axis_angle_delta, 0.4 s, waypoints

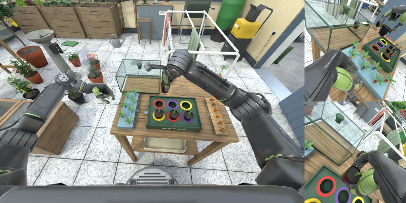R 520 -70 157, 1 0 -100, 100 2 1, 42, tips 15 17 124, 24 75 125, 6 74 125, -10 42 56, -22 42 51. L 474 227 89, -55 -65 -53, -81 57 14, 10, tips 15 -29 124, 16 -64 125, 6 -43 75, -10 -40 66, -21 -39 60. Base. Head 0 52. Camera 99 1 550, 62 0 -78, 0 -100 0

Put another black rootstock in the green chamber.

right position: -3.0 2.8 -5.0; rotation: 0.21 0.93 0.30 1.0; gripper: 2.8; thumb: 0.1 1.1 -0.2; index: -0.1 -0.6 -0.1; middle: 0.0 -0.6 -0.2; ring: 0.0 0.0 0.0; little: 0.0 0.0 0.0
left rotation: 0.10 -0.13 0.99 0.5; gripper: 1.0; thumb: 0.0 -0.1 0.0; index: 0.0 0.0 0.1; middle: 0.0 0.0 0.0; ring: 0.0 0.0 0.1; little: 0.0 0.0 0.1
base: 0.0 0.0 0.0
head: 0.1 -0.1
